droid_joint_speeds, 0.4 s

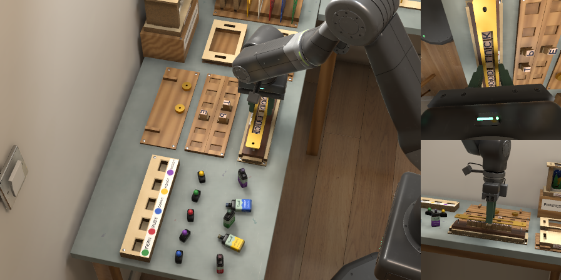R joints 13 47 87 0 45 -112, 538 -182 56, 0 0 -100, 99 15 0, 33. Torso joints 464. Camera 250 849 1432, 22 -53 -82, -93 -36 -2

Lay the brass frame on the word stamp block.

[0.00, 0.00, 0.02, 0.00, -0.02, 0.00, 1.00, 0.000]
